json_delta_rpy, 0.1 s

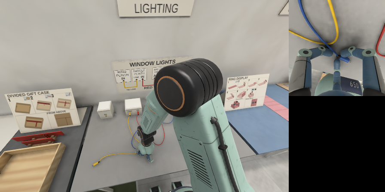R 250 153 0, -15 2 -99, -15 -99 0, 23, tips 0 -20 132, 16 10 131, -17 10 133. Base. Head -9 43. Camera 55 197 705, 72 -12 -68, -16 -99 0

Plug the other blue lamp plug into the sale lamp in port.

{"arm": {"grip": 0.17}}
